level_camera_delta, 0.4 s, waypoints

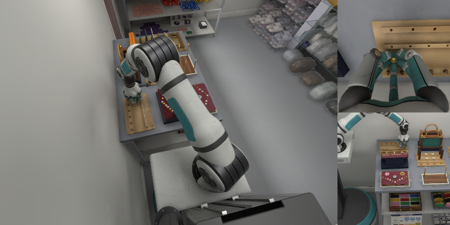R -216 802 560, 0 100 0, -65 0 -76, 15, tips 0 -16 146, 15 -5 146, 9 12 146, -9 12 146, -15 -5 146. Base. Head -12 60. Camera 824, 0 87 50, 100 0 0

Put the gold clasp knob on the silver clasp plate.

R500498499500500500485t500506497i491503495m495492495r506493495l509503495 B500500500
